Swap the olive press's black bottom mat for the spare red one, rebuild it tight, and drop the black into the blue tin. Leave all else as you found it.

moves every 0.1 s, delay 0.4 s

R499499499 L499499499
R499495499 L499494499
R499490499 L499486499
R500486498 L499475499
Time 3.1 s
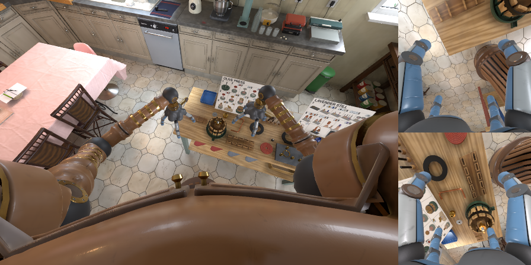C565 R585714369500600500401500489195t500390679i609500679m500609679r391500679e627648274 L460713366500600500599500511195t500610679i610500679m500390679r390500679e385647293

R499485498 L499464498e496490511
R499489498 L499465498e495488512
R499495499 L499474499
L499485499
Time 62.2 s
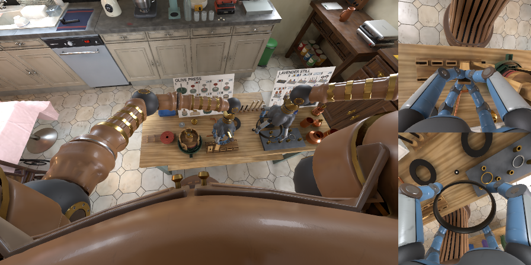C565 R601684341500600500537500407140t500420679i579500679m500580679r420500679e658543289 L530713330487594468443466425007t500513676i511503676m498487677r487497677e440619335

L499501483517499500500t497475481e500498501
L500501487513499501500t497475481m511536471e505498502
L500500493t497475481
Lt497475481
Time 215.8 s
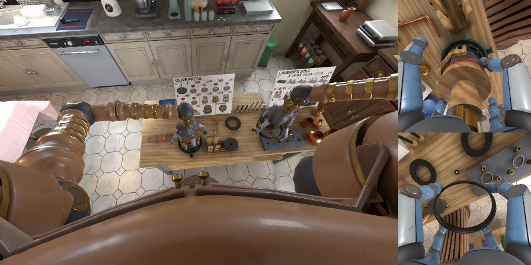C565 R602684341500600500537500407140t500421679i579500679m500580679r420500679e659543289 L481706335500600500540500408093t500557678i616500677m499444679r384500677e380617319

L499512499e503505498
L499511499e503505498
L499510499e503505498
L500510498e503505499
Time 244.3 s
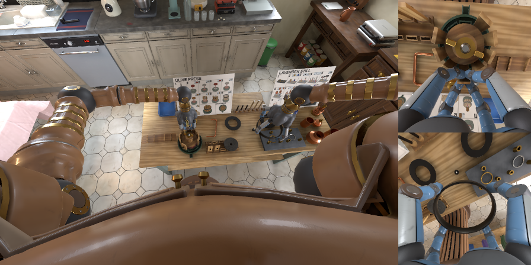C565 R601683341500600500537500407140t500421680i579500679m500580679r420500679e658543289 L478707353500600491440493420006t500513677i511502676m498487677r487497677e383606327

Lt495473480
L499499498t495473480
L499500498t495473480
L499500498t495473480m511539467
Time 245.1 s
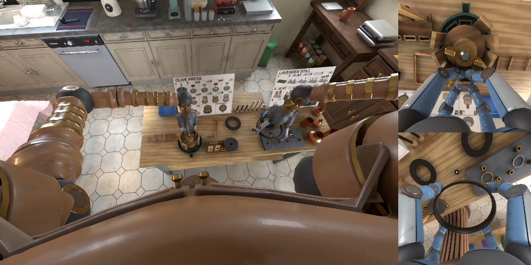C565 R602683341500600500537500407140t500421680i579500679m500580679r420500679e659543289 L479707351500600496440497420006t500513677i511502676m498487677r487497677e383606327

L499502496502500500500t495472480
L500504495504500500500t495472480
L500504496t495472480
L500504498t497479485i477487484m505533476r532515475
Lt499492496i492496496m504512494r511504494
L499501499t500501500i501500500m500499500r499500500
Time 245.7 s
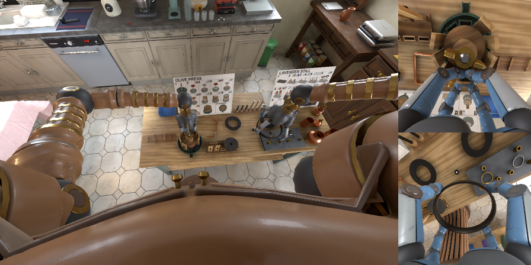C565 R602683341500600500537500407140t500421680i579500679m500580679r420500679e659543289 L479708351500600498440499420006t500513677i511502676m498487677r487497677e383607326

Lt500501500m500499500
Lt500501499i502499499m501498499r499501499
Lt500501499i502499499m501499499r499501499
Lt500506499i506498500m501495499r495501499
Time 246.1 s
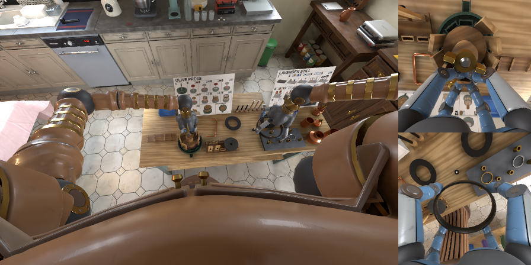C565 R602683341500600500537500407140t500421680i579500679m500580679r420500679e659543289 L479709350500600500440500420008t500514678i512503676m497486678r486497678e383608326

Lt500509500i511497502m502491500r491503500
Lt500509501i511497503m502491501r491503501
Lt500504502i506499503m502495502r495502502
Lt500501501
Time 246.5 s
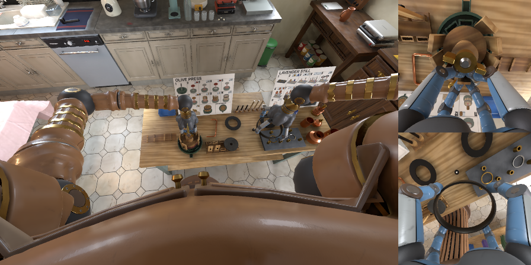C565 R602683341500600500537500407140t500421680i579500679m500580679r420500679e659543289 L479710350500600500440500420013t500516678i515503675m497483678r483496678e383608326

hold
hold
hold
L499492499
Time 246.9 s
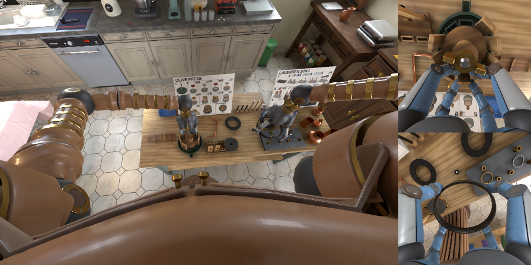C565 R602683341500600500537500407140t500421680i579500679m500580679r420500679e659543289 L479710350500600500440500420031t500525679i525500679m500475679r475499679e383608326

L499482499
L500469499e497483506
L501458497t500502500i502500500m500498500r498501500e497477508
L509456492e503480510
L519461487500501500500e512486512
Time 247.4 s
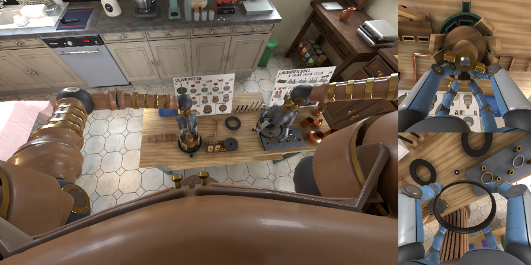C565 R602683341500600500537500407140t500421680i579500679m500580679r420500679e659543289 L479707350500600500440500420030t500525679i525500679m500475679r475499679e382608326

L531473480e525495515
L541486475e536503517
L545497472e542508517
L545502472500501500500
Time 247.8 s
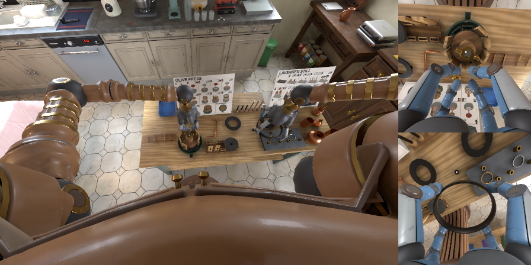C565 R602683341500600500537500407140t500421680i579500679m500580679r420500679e659543289 L482690349500600500440500420033t500526679i526500679m500473679r473500679e381599329

L543507472
L543511472
L542516472500501499500e546518504
L539521475e543516502
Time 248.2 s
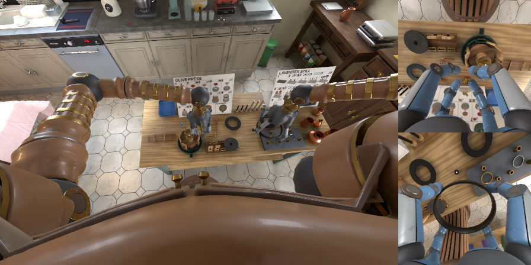C565 R602683341500600500537500407140t500421680i579500679m500580679r420500679e659543289 L500685338500600500439500421034t500527679i527500679m500473679r473500679e395599336

L530530480500501499500
L520538486
L509539492
L502536497e507515493
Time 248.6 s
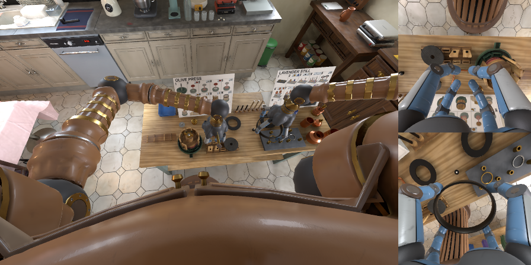C565 R601683341500600500537500407140t500421680i579500679m500580679r420500679e659543289 L519691326499600500438500421034t500527679i527500679m500473679r473500679e415606339

L499527499
L498516500
L498507499
hold
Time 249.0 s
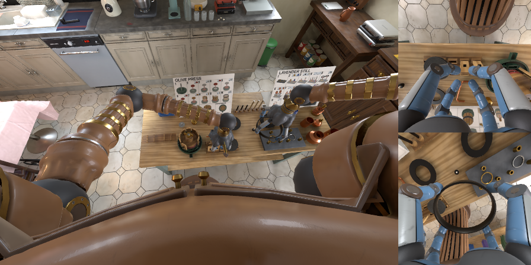C565 R601683341500600500537500407140t500421680i579500679m500580679r420500679e658543289 L527707322499600500438499422034t500527679i527500679m500473679r473500679e426616337

hold
Lt500497500i497500500m500503500r503500500
Lt500495500i495500500m500506500r505500500
Li495500500r505500500
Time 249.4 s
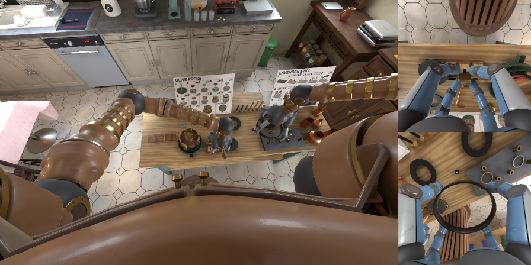C565 R601683341500600500537500407140t500421680i579500679m500580679r420500679e658543289 L527714322500600500438500422034t500527679i527500679m500473679r473500679e427619335

Lt500495500i494500500m500506500r506500500
Lt500495500i494500500m500506500r506500500
Lt500495500i494500499m500506499r506500499
Lt500495500i494500499m500506499r506500499
Lt500499500i498500499m500502499r502500499
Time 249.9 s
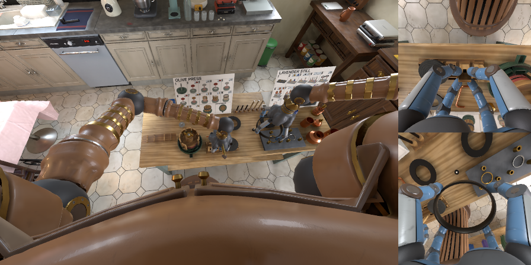C565 R601683341500600500537500407140t500421680i579500679m500580679r420500679e658543289 L527714322500600500438500422024t500522679i522500679m500478679r477500679e427619335

Lt500490493i484499490m501517490r517500490
Lt500479486i470499479m501531479r531501479
Lt500473480i462498470m501539469r539502470
Lt500475482i467495474m504536471r535504472
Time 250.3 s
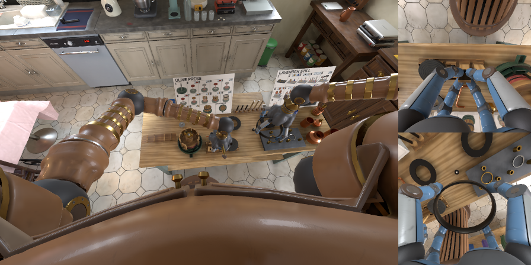C565 R601683341500600500537500407140t500421680i579500679m500580679r420500679e658543289 L527714322500600500438500422014t500517679i517501679m499483680r482500680e427619335

Li469494476m504535472r535505473
Lt500476483r535506473
Li469493477
hold
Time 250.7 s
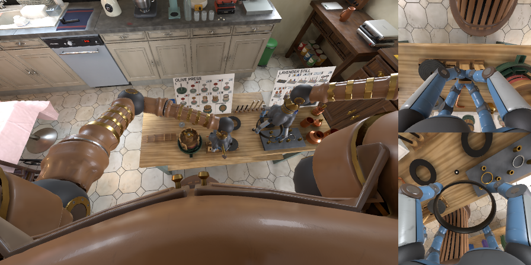C565 R601683341500600500537500407140t500421680i579500679m500580679r420500679e658543289 L527714322500600500438500422007t500514676i511504675m498487677r487497676e426619335

L499495499i469492477m505535472r535507473
L499489499
L500478499i469491477r535508473
L499468498
L499458499t499476483i469490477r535509473e500480510
L498453499e501475512
L496455498502497501500t499476483i470489477m506535472r535510473
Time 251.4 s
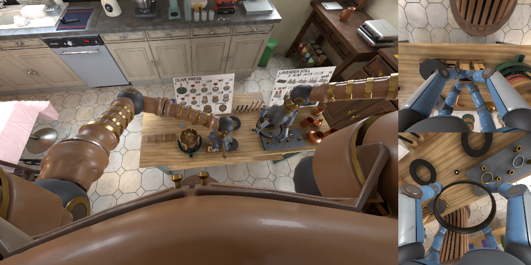C565 R601683341500600500537500407140t500421680i579500679m500580679r420500679e658543289 L527712322500600500438500422007t500514676i511504675m498487677r487497676e426618335

L491461497504493501500
L483470495505489501500t499476483i470488477r535511473
L477480494507486502500
L473486494508485501500t499476483r535512472e488495500
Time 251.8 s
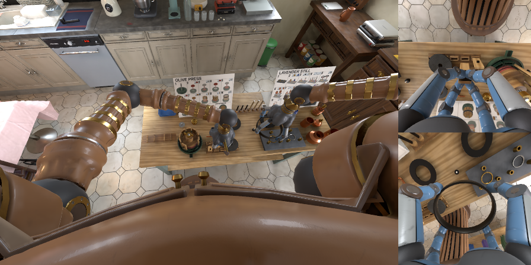C565 R601683341500600500537500407140t500421680i579500679m500580679r420500679e658543289 L527695322501600500438501422007t500514676i511504676m498487677r487497676e425610339

L471489493508484501500e486496499
L470490493509484500500t499475483i470487477r535513472
L470492493509485500500t499475483i470486477m507535472r535514472
L470495493509485500500t499475483e486499498
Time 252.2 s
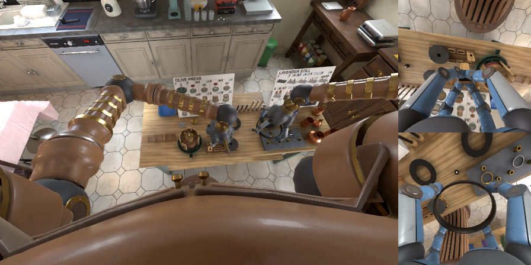C565 R601683341500600500537500407140t500421680i579500679m500580679r420500679e658543289 L521681321499600508451507413007t500514676i511504676m498487677r487497677e421606340

L470498493509485499500t499476483i470485477e490486503
L471504494509486499500t499476482m507536471r535515471e490487503
L475512494508487499500t499476482e494492502
L484527495505491499500t499476482i470484477m508536471r535516471e500496502
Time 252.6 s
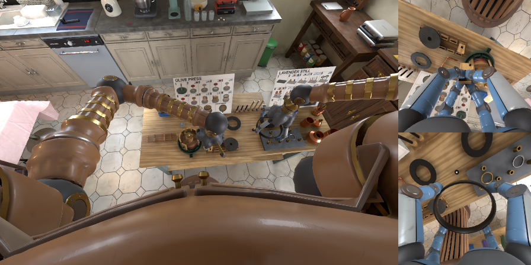C565 R601684341500600500537500407140t500421680i579500679m500580679r420500679e658543289 L508677319496598521472519406007t500514677i511503676m498487677r487497677e413606339

L492539497502495499500t499476482e503506498
L497545499501498500500t498476482i470483477r535517471e502516495
L498545498t498476482
L499534498t498476482e496523489
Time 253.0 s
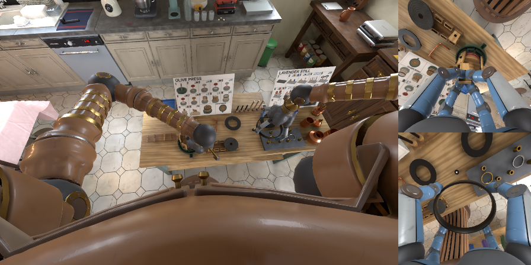C565 R601683341500600500537500407140t500421680i579500679m500580679r420500679e659543289 L496679317492594532494532405006t500513676i511503676m498487677r487497677e409602339

L499520498t498476482i471482477r535518471
L499509498t498475482m509536471
Lt498475482i471481477r535519471
Lt498475482
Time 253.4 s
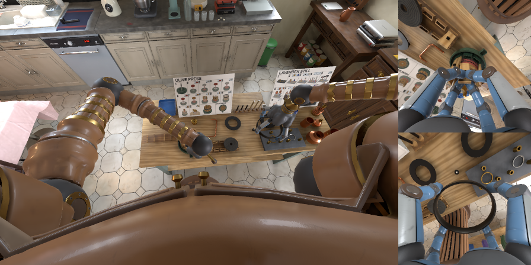C565 R601683341500600500537500407140t500421680i579500679m500580679r420500679e658543289 L494698317491593534498534406007t500514676i511503676m498487677r487498677e410608337

Lt498475482i471480477
Lt498475482r535520470
Lt498475482
L498501500t498475482i471479477m510536471r535521470
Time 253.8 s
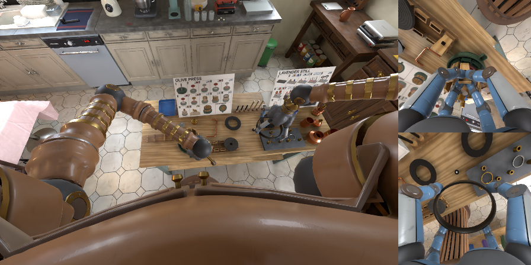C565 R601683341500600500537500407140t500421680i579500679m500580679r420500679e659543289 L494704317491594534498534406007t500514676i511503676m498487677r487498677e409613335

L497503501t498475482
L497504501t498475482
L498504500t498475482
L499503498t498475482
L499502495t498475482m511536471
L499500494t498475482
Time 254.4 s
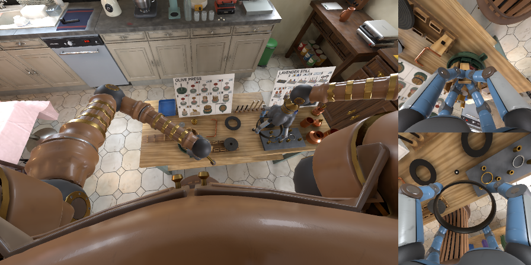C565 R601684341500600500537500407140t500421680i579500679m500580679r420500679e659543289 L494705317491594534498534406007t500514676i511503676m498487677r487498677e408613335

L499500493t498475482
L500500498496500502500t497475482
L504500506490501506500t497475482
L504500511486501505500t497475482
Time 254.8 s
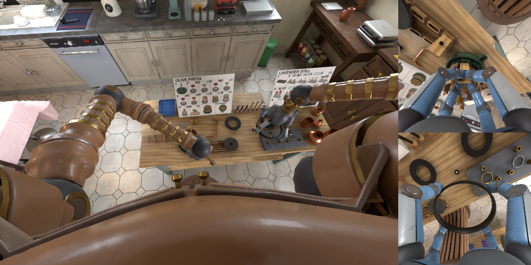C565 R601684341500600500537500407140t500421680i579500679m500580679r420500679e659543289 L493706317491594534498534406007t500514676i511503676m498487677r487498677e408613334

L499500513484500499500t497475482
L493500513485500494500t497475482m512536471e466489495
L489500512487499490500t497475481m512536470e460491490
L491500508490499491500t497475481
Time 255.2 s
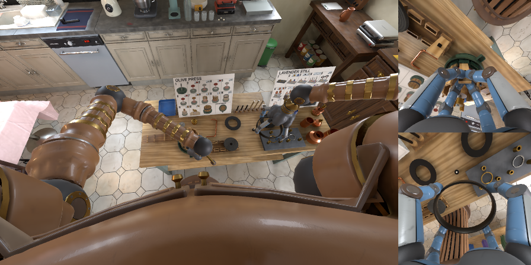C565 R601683341500600500537500407140t500421680i579500679m500580679r420500679e659543290 L494706317488595528496528404007t500514676i511503676m498487677r487498677e410613335

Lt497475481
Lt497475481
L500500500t497475481
Lt497475481m513536470
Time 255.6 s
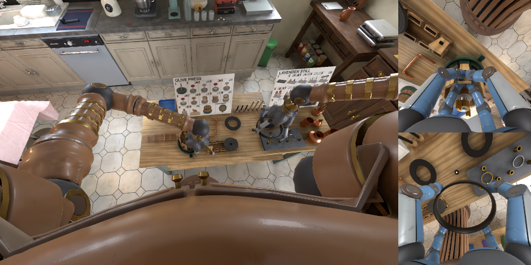C565 R601683341500600500537500407140t500421680i579500679m500580679r420500679e658543289 L492707322494600507497507400007t500514676i511503676m498487677r487498677e397609333

L498501500499500499500t497475481
L497503501498499498500t497475481
L497504502498499498500t497475481
L498504501t497475481
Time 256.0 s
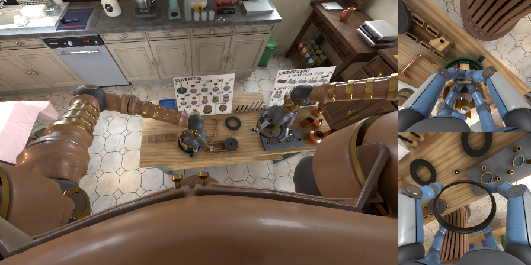C565 R602683341500600500537500407140t500421680i579500679m500580679r420500679e659543289 L492707323498600503497503400007t500514676i511503676m498487677r487498676e394609331

L499503499t498487492i483493489m504520487r522507486
L499502499t500500501i499500500m500501500r501500500
Lt500501500i501500500m500499500r499500500
Lt500501500i502499500m500499500r499501500
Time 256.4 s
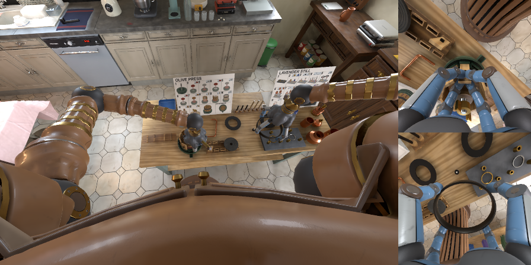C565 R601683341500600500537500407140t500421680i579500679m500580679r420500679e659543289 L492708324500600500498500400007t500514676i511503676m498487677r487498676e392610330

Lt500501499m501499499r499501499
Lt500502499i502499500m501498499r498501499
Lt500507500i509497501m502492500r493502500
Lt500509501i512496502m502490501r491503501
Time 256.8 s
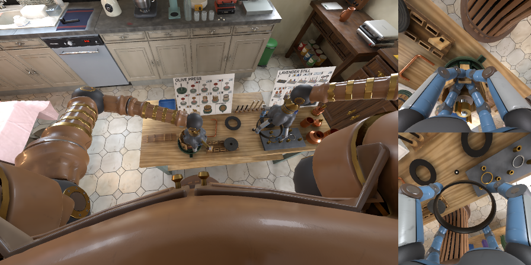C565 R601683341500600500537500407140t500421680i579500679m500580679r420500679e659543289 L491709324500600500498500400011t500516678i512504677m497485678r485497678e391610330

Lt500507502m502492502
Lt500502501i504499501m501497501r496501501
Li501500501r499500501
Lr500500501
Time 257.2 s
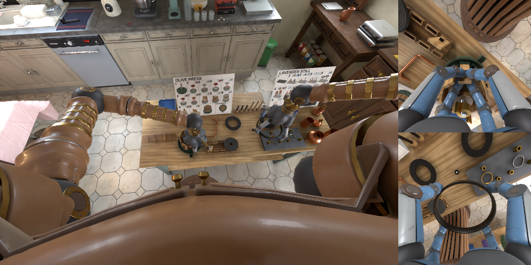C565 R601683341500600500537500407140t500421680i579500679m500580679r420500679e659543289 L491709324500600500498500400017t500519677i516503676m498482677r482498677e392610330

hold
hold
L499493499
L500485499500501499500
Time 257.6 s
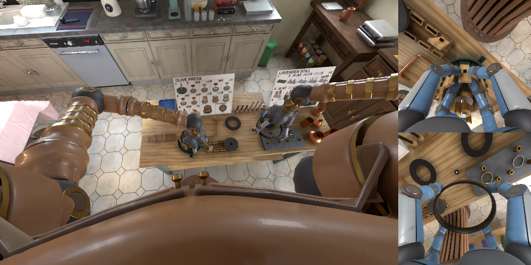C565 R601683341500600500537500407140t500421680i579500679m500580679r420500679e659543289 L491709324500600500498500400030t500525678i525500679m500475678r475500679e391610330

L501476498500503499500e499486506
L503470498500505500500t500502500i502500500m500498500r498500500e503481510
L510474498500509501500e513483513
L517483496500514500500e520486514
Rt499518499r537503495 L522491495500516500500
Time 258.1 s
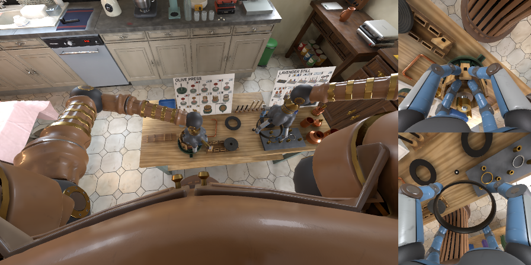C565 R601683341500600500537500407140t500421680i579500679m500580679r420500679e659543289 L492705324501600500497500400030t500525678i525500679m500475678r475500679e391609330

L524497495500517500500
L524501495500517500500
L524503495500517500500
L524506496500516499500
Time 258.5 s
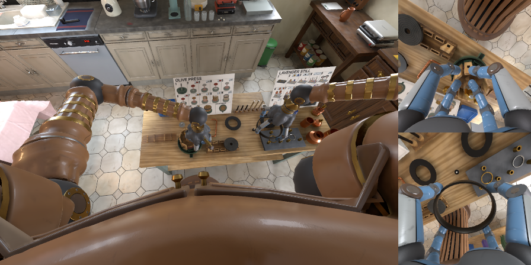C565 R602683341500600500537500407140t500421680i579500679m500580679r420500679e659543289 L497695323500600500481500402034t500527678i527500679m500474678r473500679e395602335

L522510496500516499500e527499507
L517517496500515500500
L512523497500512500500
L505527497500507499500
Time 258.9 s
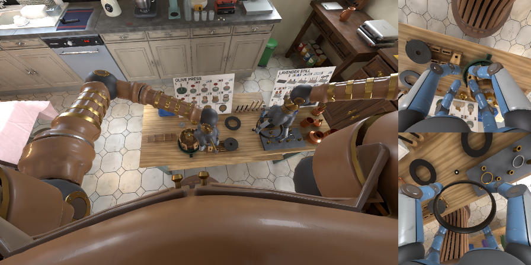C565 R601683341500600500537500407140t500421680i579500679m500580679r420500679e659543289 L508696321500600500456500410034t500527678i527500679m500473678r473500679e408600340

L501528498500503499500e505514495
L499522499e504510496
L499514499e503506498
L499506499501500499500
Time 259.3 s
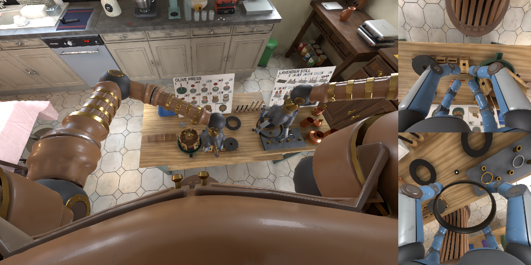C565 R601683341500600500537500407140t500421680i579500679m500580679r420500679e658543289 L515705320499600499438499421034t500527678i527500679m500473678r473500679e418602342

hold
hold
L499500498
Lt500496500i495500500m500504500r505500500
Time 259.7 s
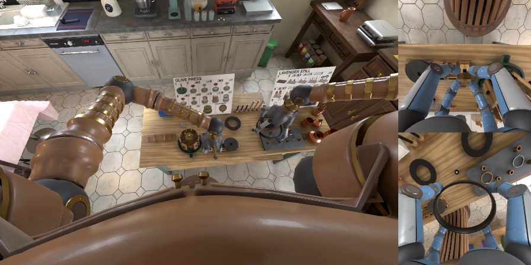C565 R601683341500600500537500407140t500421680i579500679m500580679r420500679e659543289 L516714320500600499437500422034t500527678i527500679m500473678r473500679e420607340

hold
L499499499t500496501i495500500r506500500
Lt500496501i495500500m500504501r506500500
Lt500495500i495500500m500504500r506500500
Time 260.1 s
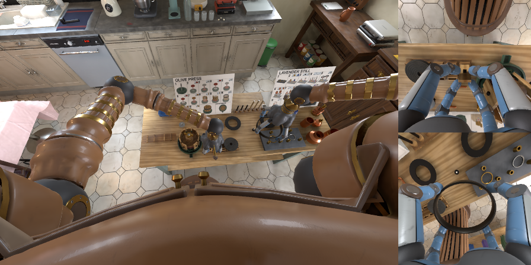C565 R601683341500600500537500407140t500421680i579500679m500580679r420500679e658543289 L516714320501600500437500422034t500527678i527500679m500474678r473500679e420607340

Lt500494500i495500500m500505500r506500500
Lt500494500i494500500m500506500r506500500
Lt500499500i494500500m500505500r502500499
Lt500498499i498500499m500501499r503501498
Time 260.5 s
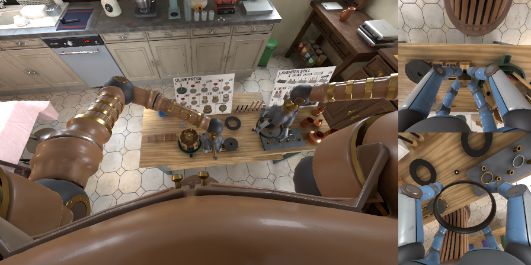C565 R601683341500600500537500407140t500421680i579500679m500580679r420500679e658543289 L516714320501600500437500422024t500521679i521500679m500478679r480500679e420607340

Lt500488493i484499490m501516490r519501489
Lt500477486i470499478m501530479r533501478
Lt500471479i461498469m501538470r542503467
Lt500473481i466496473m503536472r539505469
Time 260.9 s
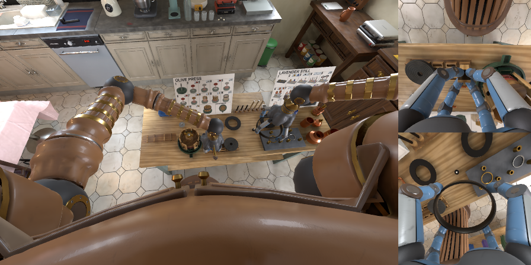C565 R601683341500600500537500407140t500421680i579500679m500580679r420500679e658543289 L516714320501600500437500422015t500518680i516501680m499483680r483499680e420607340

Li467495474r538506469
hold
Li467494474r538507469
hold
hold
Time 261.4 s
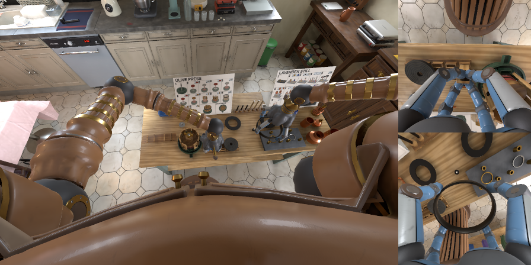C565 R601683341500600500537500407140t500421680i579500679m500580679r420500679e658543289 L516714320500600500438500422007t500513677i511503676m498486677r488496678e420607340

Li468493474r538508469
L500498500
Li468492474r538509469
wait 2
L499494499t499474482i468491475m504536472r538510469
L499488499
L499478499t499474482i468490475r538511469
L499468499
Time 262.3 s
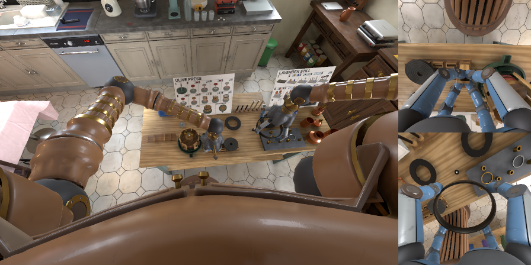C565 R601683341500600500537500407140t500421680i579500679m500580679r420500679e658543289 L516714321500600500438500422007t500513677i511503676m498486677r488496678e420607340

L497459498501500501500e498477508
L492455496502500502500t499474482i468489475r538513469e499471509
L482457494506500504500t499474482e499471508
L471463491509499507500t499474481i468488475e497471508
